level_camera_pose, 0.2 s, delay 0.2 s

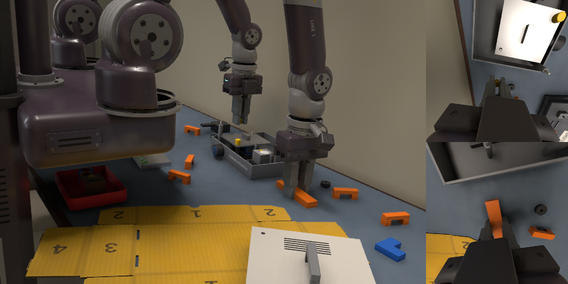R 188 347 777, 0 100 0, 91 -1 41, 23. L 90 294 1107, 0 100 1, -91 0 -41, 12. Base. Camera 360, 2 31 95, 100 -6 0
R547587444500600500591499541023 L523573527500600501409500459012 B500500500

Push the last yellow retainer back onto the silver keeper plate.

R547587444501600500591499541000 L530571513500600500409500459000
